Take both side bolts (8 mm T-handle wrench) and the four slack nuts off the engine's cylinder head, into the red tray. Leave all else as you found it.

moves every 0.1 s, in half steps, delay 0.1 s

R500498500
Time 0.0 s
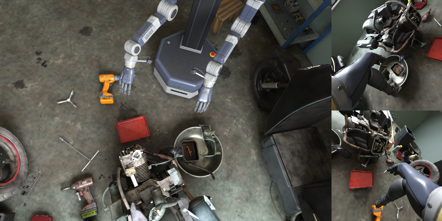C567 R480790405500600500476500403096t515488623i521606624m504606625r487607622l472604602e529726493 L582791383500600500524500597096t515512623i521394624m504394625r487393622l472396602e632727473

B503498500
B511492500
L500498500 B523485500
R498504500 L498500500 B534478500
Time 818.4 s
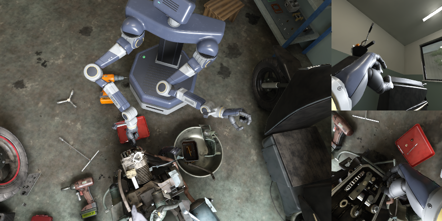C567 R489838325539543418469589532015t516531624i524562625m506561624r490541562l478539556e430769410 L628741329557496418460586468012t518472606i517434608m506457574r490460566l478461560e533797406

Rr500500502l500500502
R500498500508508485500r500500502
R500498500518518466500
R498500500528530443500r500499501l501500501
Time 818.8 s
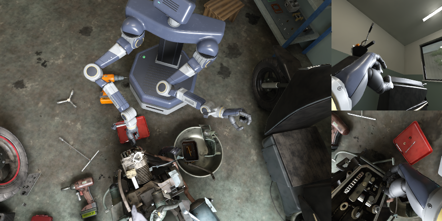C567 R489838325539543419478590537016t515532624i524562625m506562625r490541565l478539559e430769411 L628741329557496418460586468012t518472606i517434608m506457574r490460566l478461560e533797406

R500500502537540424500r500499501
R498498500540546414500
R500498500542548410500
R500500502542546410500
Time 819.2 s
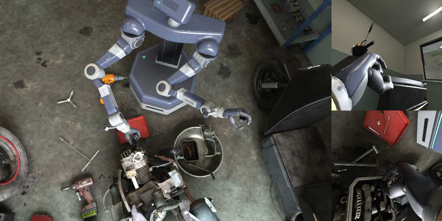C567 R489838325538543418541571557016t515532624i524562625m506562625r490540566l479539559e429780418 L628741329557496418460586468012t518472606i517434608m506457574r490460566l478461560e533797406

R500500502542546410500
R500500500542546410500
R502500500542546412500
R502500502540548412500
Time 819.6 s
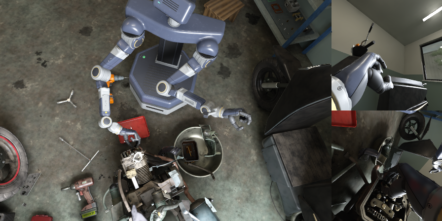C567 R489839325539544419589506546016t515531624i524562625m506562625r490540566l479539559e434795425 L628741329557496418460586468012t518472606i517434608m506457574r490460566l478461560e533797406

R502500502540548412500
R502500502542546412500
R502500502542546412500
R502500502542548412500
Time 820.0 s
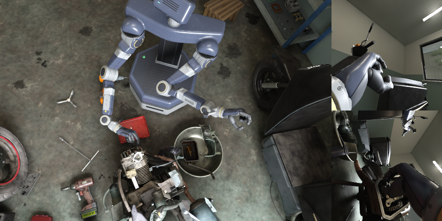C567 R489839325539544419578438504016t515531624i524562625m506562625r490540566l479539559e444809435 L628741329557496418460586468012t518472606i517434608m506457574r490460566l478461560e533797406

R502498500542548412500
R502498500540548412500
R502498502540548412500
R502498502539544418500
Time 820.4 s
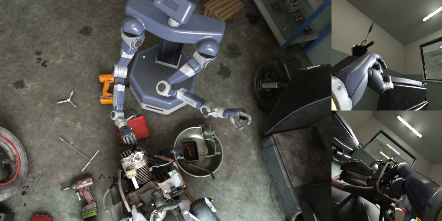C567 R489839325539543419516410460016t515531624i524562625m506562625r490540566l479539559e458820448 L628741329557496418460586468012t518472606i517434608m506457574r490460566l478461560e533797406

R502496500534540425500
R502496500531536435500
R504498502526528450500
R504498502518520462500
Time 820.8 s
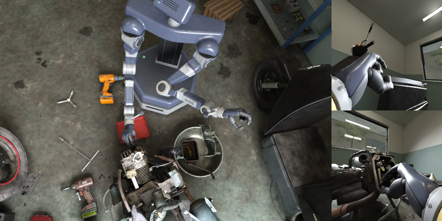C567 R489839325539543419456431442016t515531624i524562625m506562625r490540566l479539559e473824457 L628741329557496418460586468012t518472606i517434608m506457574r490460566l478461560e533797406

R502498500513516471500t500504500i500496500m500495500
R500498500
Rt500504500i500495500m500495500
Rt500504500i500501500m500500499
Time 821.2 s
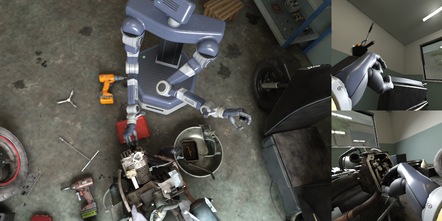C567 R490839326539543419441444442009t515535624i524560626m506559626r490540566l479539559e478825459 L628741329557496418460586468012t518472606i517434608m506457574r490460566l478461560e533797406

Rt500504500m500501500
Rt500503499i499496499m500497499
Rt501508497i499491498m499493498r500501498l500500498
Rt501511496i499490497m499492497r500500497
R500500500500500498500t501510496i499493497m500496498r500500497l501500497
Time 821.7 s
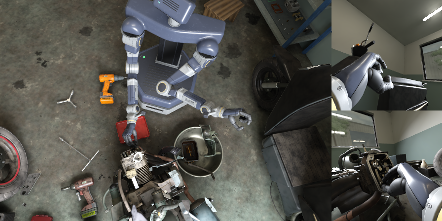C567 R489839326539543418441444442005t515537624i524557625m506556625r490540565l479539558e478825459 L628741329557496418460586468012t518472606i517434608m506457574r490460566l478461560e533797406

Rt501511496i498494498m500496499r500500497
Rr500500497l501501498
Rt501512496r500500497l500500498
Rt501513496i499493498m500495498r500500497l500500498
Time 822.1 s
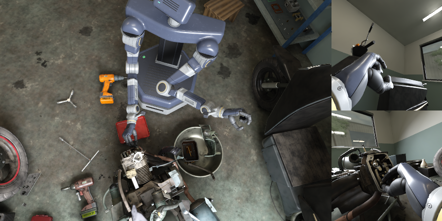C567 R489839326539543418440444442004t515537624i524557625m506555625r490540561l479540555e478825459 L628741329557496418460586468012t518472606i517434608m506457574r490460566l478461560e533797406

R500500500497498506500t501516494i498492497m500494497l500500498
R500500500490490519500r500501497l500501498
R500498500485484530500i498491497m500493497l500501498
R500498500484482534500
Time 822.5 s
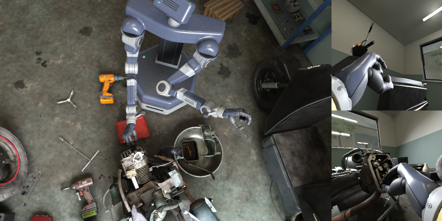C567 R489839326539542418449436443004t516538624i524557625m506555624r490541558l478540553e477825458 L628741329557496418460586468012t518472606i517434608m506457574r490460566l478461560e533797406

R500498500484482534500
R500498500479476544500t499511497i498493498m500496499r500501499l500501499
R500498498469466563500
R502500500463458578500t499512496i498493497r500502499
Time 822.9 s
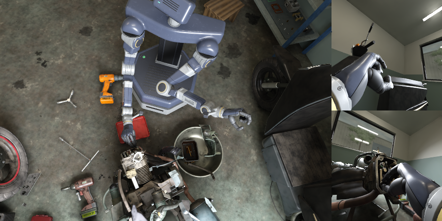C567 R489839326539542418482416448004t516537624i524557626m506554625r490541556l478541551e472824456 L628741329557496418460586468012t518472606i517434608m506457574r490460566l478461560e533797406

R502500500460454586500t499515494i498492497m500496498e420470445
R502500500460454586500t499516494i498491496m500495497
R502500500460454586500t498513495i498492497m500496498
R502500500460454586500t498511496
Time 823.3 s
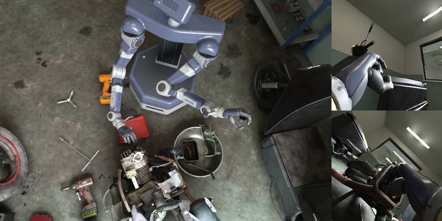C567 R489839325539543418550416480003t516538624i524557626m506555625r490543556l478542551e456818445 L628741329557496418460586468012t518472606i517434608m506457574r490460566l478461560e533797406

R502500500461454584500t498513495m500495498
R502500500461456584500t499514494i498490496m500494497
R502502500461456584500t499515494m500493497
R502502500461456584500
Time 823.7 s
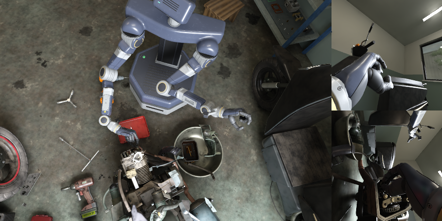C567 R489838325539543418590464524003t516538624i524557625m506555625r490543556l478542551e443808433 L628741329557496418460586468012t518472606i517434608m506457574r490460566l478461560e533797406

R502502500460456586500
R502502500460456586500
R502502500460456586500
R500502500468464569500t499509497i499495498m500496498
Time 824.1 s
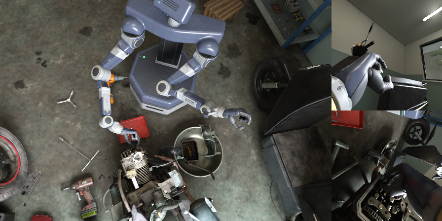C567 R489838325539543419577533554003t515538624i524556625m506555625r490543556l478542551e434795425 L628741329557496418460586468012t518472606i517434608m506457574r490460566l478461560e533797406

R500502500484482534500t500501500i500499500m500500501
R500502500495496510500t500499500i500502500m500502500
Rt501498499i500503500m500504500
R500500498t501498499i500505500m500504500
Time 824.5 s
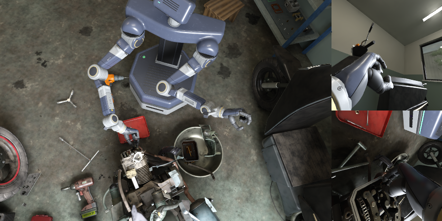C567 R489838326539543419559556558007t515535624i524557625m505556625r490543556l478542551e431789422 L628741329557496418460586468012t518472606i517434608m506457574r490460566l478461560e533797406

Rt500498500m500503500
hold
hold
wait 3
Rm500501500r500499502l500499501
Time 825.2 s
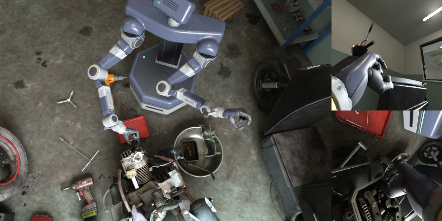C567 R489838325539543419559556558014t515533624i524562625m505561625r490543556l478542551e431789422 L628741329557496418460586468012t518472606i517434608m506457574r490460566l478461560e533797406

R502498500t500499500m501501500r500497503l501497503
R504498500m501501500r500498506l501498505
Rr500499504
Rl500500502
Rr500500502l500500502
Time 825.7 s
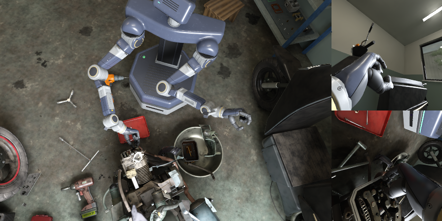C567 R489838325539543419560556558015t515532624i524562625m506562625r490540561l479539555e431789422 L628741329557496418460586468012t518472606i517434608m506457574r490460566l478461560e533797406

R500498502502500498500
R500498502508508483500r500500502
R500498500516520464500r500500502l500500502
R498500500528532443500
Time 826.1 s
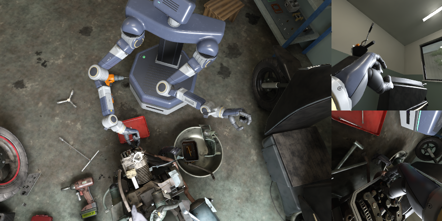C567 R489838325539543419567547557015t515532624i524562625m506562625r490540564l478539557e432790422 L628741329557496418460586468012t518472606i517434608m506457574r490460566l478461560e533797406

R500500500536540426500r500500502
R500500500537544418500l501500501
R500500502537544418500
R500500502539544418500
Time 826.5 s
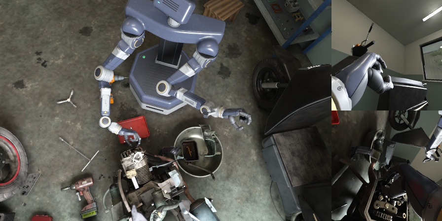C567 R489838325539543419592488537015t515532624i524562625m506562625r490540566l479539559e437800428 L628741329557496418460586468012t518472606i517434608m506457574r490460566l478461560e533797406

R502500502539544416500
R502500502537544418500
R502500502537544418500
R500500500539544418500
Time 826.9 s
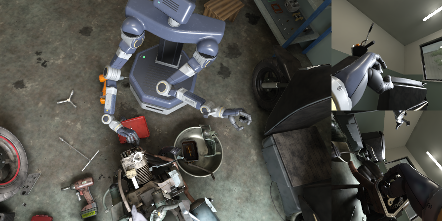C567 R489839325539543419570428496015t515532624i524562625m506562625r490540566l479539560e448812438 L628741329557496418460586468012t518472606i517434608m506457574r490460566l478461560e533797406

R500500500539544418500
R502498502537544418500
R504498502537544420500
R502498500536540426500
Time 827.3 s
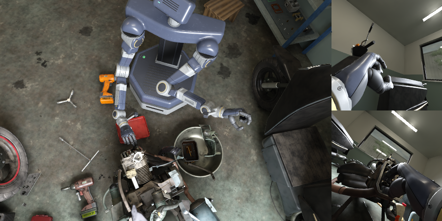C567 R489839325539543419507410456015t515532624i524562625m506562625r490540566l479539560e462821450 L628741329557496418460586468012t518472606i517434608m506457574r490460566l478461560e533797406

R502496500532538431500
R502496502527534441500
R502500502521524456500
R502498502518518466500
